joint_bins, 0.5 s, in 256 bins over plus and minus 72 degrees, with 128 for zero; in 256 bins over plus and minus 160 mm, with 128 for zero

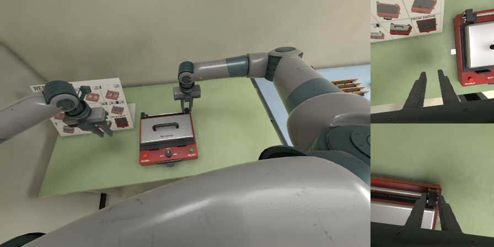R joints 67 37 -92 103 -112 79 -100, 556 -177 108, 0 0 -100, -19 -98 0, 29. L joints 63 49 -78 123 70 -92 61, 489 229 195, 0 -1 -100, -19 -98 0, 29. Torso joints 931. Base. Camera 120 -21 778, 46 -16 -87, -32 -95 0

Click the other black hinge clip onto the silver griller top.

128 128 128 128 128 128 128 58 128 128 128 128 128 128 128 58 128 128 128 128
